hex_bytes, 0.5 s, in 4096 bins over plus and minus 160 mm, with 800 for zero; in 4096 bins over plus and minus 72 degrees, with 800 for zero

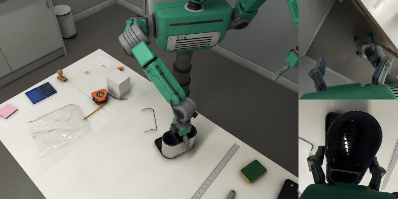R 153 955 610, 0 100 0, 47 0 -88, 108. L 627 733 790, 0 100 0, -98 0 -19, 116. Base. Camera 1039, 1 75 67, 100 -1 0

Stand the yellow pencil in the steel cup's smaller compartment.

7387144C28187B78D96A7800800800800800800000800800800
